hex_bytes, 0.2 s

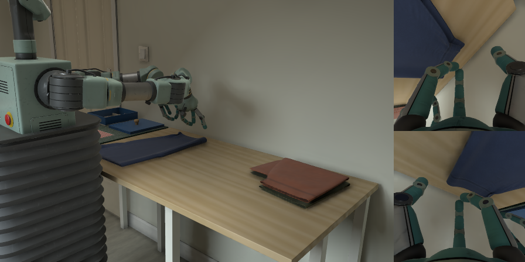R -13 406 1627, 22 90 38, -75 -9 66, 45, tips 0 -72 147, 9 5 147, -9 5 147. L -110 409 1741, 38 89 24, -35 -11 93, 45, tips 0 73 147, 8 -5 146, -8 -5 146. Base. Camera 519, 0 27 96, 100 -1 0

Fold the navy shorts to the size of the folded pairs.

79D8078BC7F97AE818AEF8008008008008008008008008007BC79E8A67D37CD66AAFD800800800800800800800800800800800800
